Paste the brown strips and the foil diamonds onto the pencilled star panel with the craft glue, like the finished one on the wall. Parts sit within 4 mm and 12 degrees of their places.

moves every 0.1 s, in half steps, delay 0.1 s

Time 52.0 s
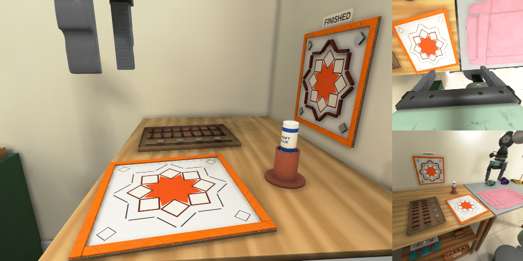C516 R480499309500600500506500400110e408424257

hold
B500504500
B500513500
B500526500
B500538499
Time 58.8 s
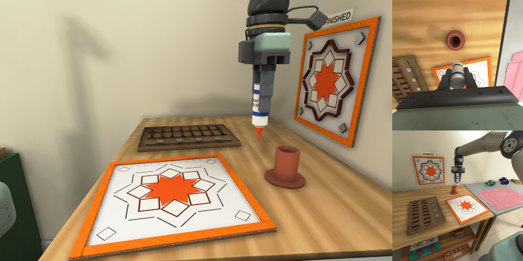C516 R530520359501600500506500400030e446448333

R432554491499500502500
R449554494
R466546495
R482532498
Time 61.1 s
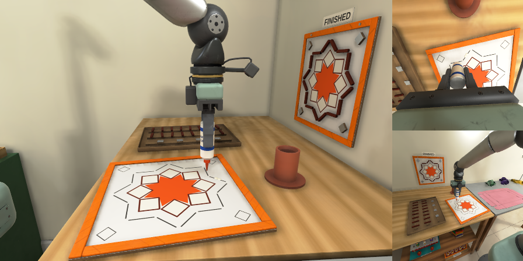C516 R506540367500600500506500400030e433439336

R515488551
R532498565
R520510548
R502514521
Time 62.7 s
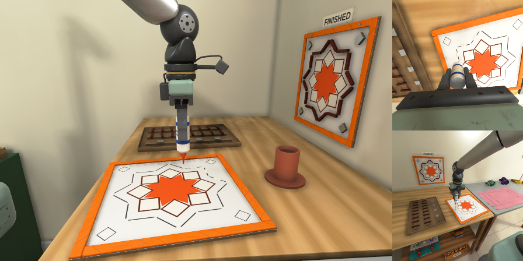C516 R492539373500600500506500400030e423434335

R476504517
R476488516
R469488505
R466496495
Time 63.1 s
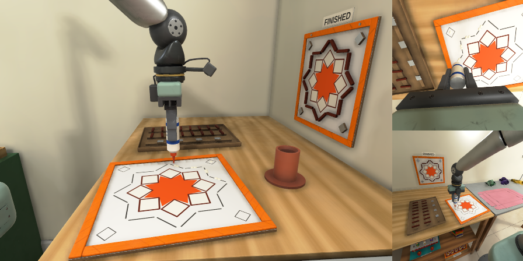C516 R486539377500600500506500400030e420433336

R471508487
R479514479
R483504476
R483488476
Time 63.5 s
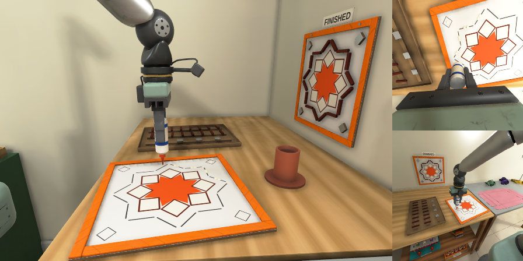C516 R480540374500600500506500400030e417431333

R476486476
R471496478
R469510486
R469514492
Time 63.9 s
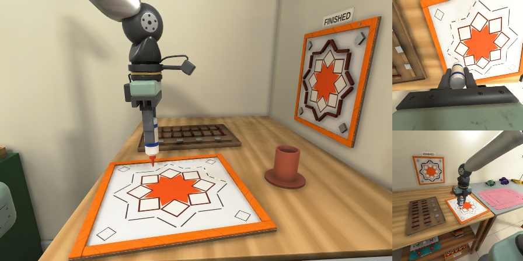C516 R474539369500600500506500400030e412428328

R470502495
R475488494
R485488495
hold
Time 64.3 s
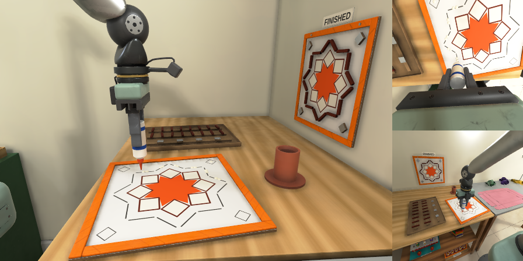C516 R468539367500600500506500400030e409426326

hold
hold
R464500520
R432502535
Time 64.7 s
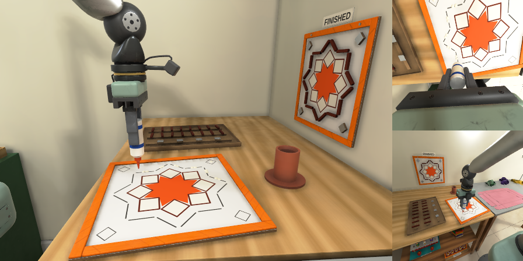C516 R467539367500600500506500400030e408426325

R447508523
R481514500
R494502492
R500488485
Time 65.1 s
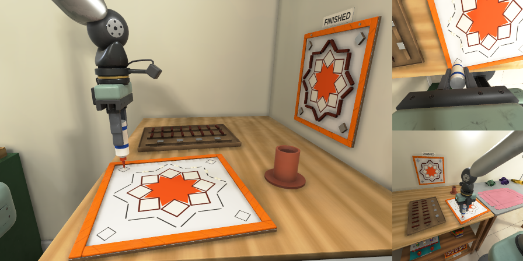C516 R457540371500600500506500400030e405425325

R529488467
R553496452
R542508454
R517514466
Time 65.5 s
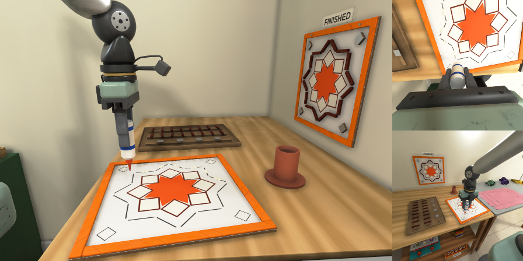C516 R464539363500600500506500400030e405424322

R507504471
R505488470
R498486466
R492496464498500499500
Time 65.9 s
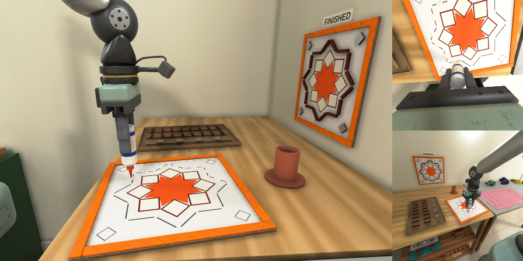C516 R466539356500600500506500400030e406424320

R489510467
R486514472
R483502476
R485488474
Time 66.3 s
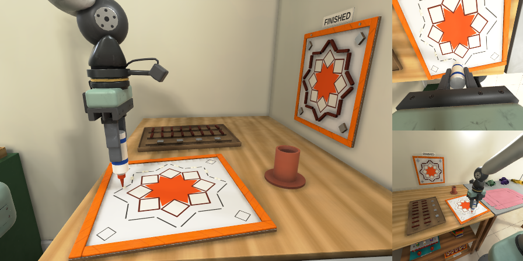C516 R463540349500600499506499400030e403423317

R495488469
R505496466
R513508471
R521514479
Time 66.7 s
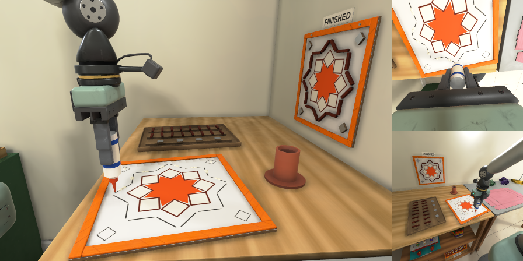C516 R463539343500600500506500400030e400422313

R524504483
R524488483
R524486476
R522496471
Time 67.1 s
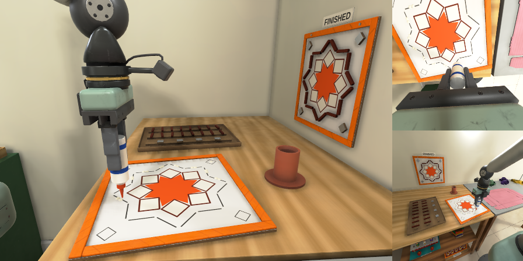C516 R468539338500600500506499400030e403422313

R514508469
R508514469
R505504470
R502488467
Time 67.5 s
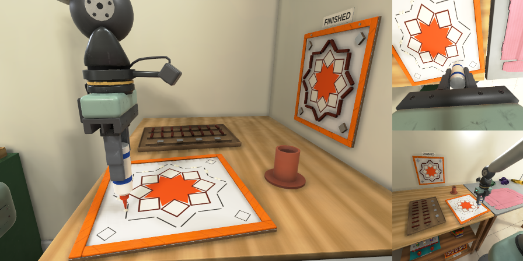C516 R471540331500600499506499400030e405423313

R485488449
R469496433
R478508451
R498514480
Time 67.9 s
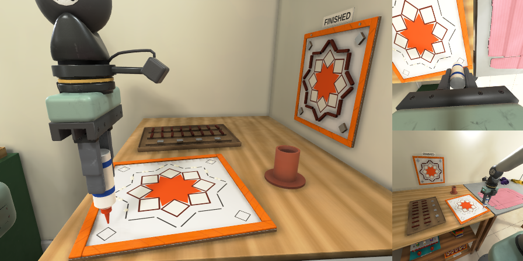C516 R467539320500600500506500400030e400421308

R508504494
R515488500
R531488527
R548498553
